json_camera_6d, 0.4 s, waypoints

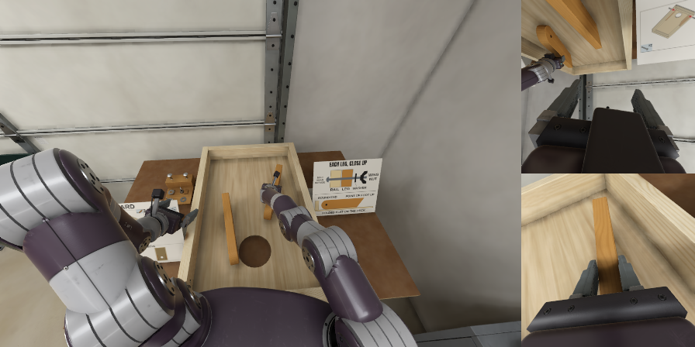R 72 74 1059, 19 -9 98, 97 17 -17, 38. L -276 122 677, 11 -15 98, -95 -32 6, 94. Base. Camera 925, 0 -69 -73
{"right": {"position": [0.072, 0.074, 1.059], "rotation": [0.152, -0.981, -0.118, 0.970, 0.171, -0.170], "gripper": 0.038}, "left": {"position": [-0.276, 0.122, 0.677], "rotation": [-0.306, 0.936, 0.175, -0.945, -0.321, 0.062], "gripper": 0.094}, "base": [0.000, 0.000, 0.000]}

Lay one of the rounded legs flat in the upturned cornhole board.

{"right": {"position": [0.078, 0.058, 1.045], "rotation": [0.138, -0.985, -0.104, 0.977, 0.153, -0.151], "gripper": 0.020}, "left": {"position": [-0.276, 0.122, 0.678], "rotation": [-0.307, 0.936, 0.174, -0.945, -0.322, 0.062], "gripper": 0.094}, "base": [0.000, 0.000, 0.000]}
